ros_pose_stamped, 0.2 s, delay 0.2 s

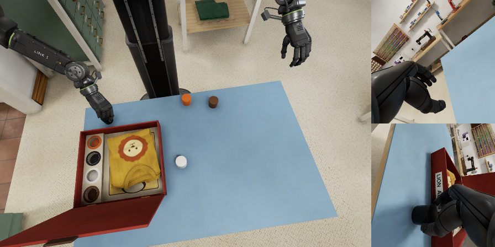R 289 -202 838, 33 -26 -91, 62 78 0, 23, tips 13 14 104, 12 62 105, 5 38 52, -8 34 48, -18 34 44. L 237 509 1003, 25 6 -97, -95 -19 -26, 40, tips 12 -13 104, 18 -66 105, 3 -66 105, -10 -66 102, -23 -68 92. Base. Camera 666 118 1529, -40 1 -91, 11 99 -4
right_pose: {position: {x: 0.2890, y: -0.2017, z: 0.8379}, orientation: {x: 0.322, y: 0.922, z: -0.072, w: 0.201}}
right_gripper: {position: 0.0231}
right_thumb: {thumb_x: 0.0126, thumb_y: 0.0139, thumb_z: 0.1044}
right_index: {index_x: 0.0124, index_y: 0.0616, index_z: 0.1054}
right_middle: {middle_x: 0.0051, middle_y: 0.0376, middle_z: 0.0525}
right_ring: {ring_x: -0.0083, ring_y: 0.0344, ring_z: 0.0479}
right_little: {little_x: -0.0182, little_y: 0.0341, little_z: 0.0436}
left_pose: {position: {x: 0.2368, y: 0.5086, z: 1.0029}, orientation: {x: -0.769, y: 0.626, z: -0.079, w: 0.102}}
left_gripper: {position: 0.0402}
left_thumb: {thumb_x: 0.0125, thumb_y: -0.0130, thumb_z: 0.1045}
left_index: {index_x: 0.0176, index_y: -0.0657, index_z: 0.1052}
left_middle: {middle_x: 0.0033, middle_y: -0.0660, middle_z: 0.1054}
left_ring: {ring_x: -0.0104, ring_y: -0.0659, ring_z: 0.1021}
left_little: {little_x: -0.0233, little_y: -0.0676, little_z: 0.0919}
base: {forward: 0.0000, left: 0.0000, turn_left: 0.000}

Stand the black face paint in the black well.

right_pose: {position: {x: 0.2895, y: -0.2017, z: 0.8727}, orientation: {x: 0.331, y: 0.919, z: -0.074, w: 0.201}}
right_gripper: {position: 0.0079}
right_thumb: {thumb_x: 0.0136, thumb_y: 0.0287, thumb_z: 0.1016}
right_index: {index_x: 0.0141, index_y: 0.0469, index_z: 0.1023}
right_middle: {middle_x: 0.0051, middle_y: 0.0376, middle_z: 0.0524}
right_ring: {ring_x: -0.0083, ring_y: 0.0354, ring_z: 0.0469}
right_little: {little_x: -0.0182, little_y: 0.0351, little_z: 0.0426}
left_pose: {position: {x: 0.2369, y: 0.5085, z: 1.0029}, orientation: {x: -0.769, y: 0.626, z: -0.079, w: 0.102}}
left_gripper: {position: 0.0401}
left_thumb: {thumb_x: 0.0123, thumb_y: -0.0123, thumb_z: 0.1046}
left_index: {index_x: 0.0176, index_y: -0.0660, index_z: 0.1054}
left_middle: {middle_x: 0.0029, middle_y: -0.0666, middle_z: 0.1051}
left_ring: {ring_x: -0.0108, ring_y: -0.0660, ring_z: 0.1025}
left_little: {little_x: -0.0234, little_y: -0.0676, little_z: 0.0924}
